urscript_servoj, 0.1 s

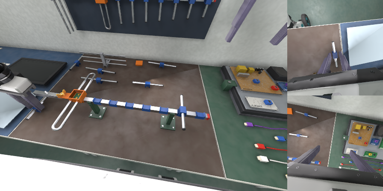R joints 120 33 -100 58 -72 109 -154, 550 -285 273, 0 0 -100, 0 -100 0, 128. L joints 98 95 -99 113 81 -92 -162, 335 511 32, 0 14 -99, 1 99 14, 33. Torso joints 272. Base. Head 8 52. Camera 145 10 435, 61 9 -78, 14 -99 0
servoj([2.0902, 0.5673, -1.7397, 1.0057, -1.2580, 1.8991, -2.6881]) # right
rq_move(0) # right
servoj([1.7171, 1.6536, -1.7349, 1.9793, 1.4191, -1.6035, -2.8258]) # left
rq_move(190) # left
set_torso([0.272])
set_base([0.000, 0.000, 0.0000])
set_head([0.1385, 0.9023])

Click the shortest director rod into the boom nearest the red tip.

rq_move(255) # left
set_base([0.000, 0.000, -0.0003])
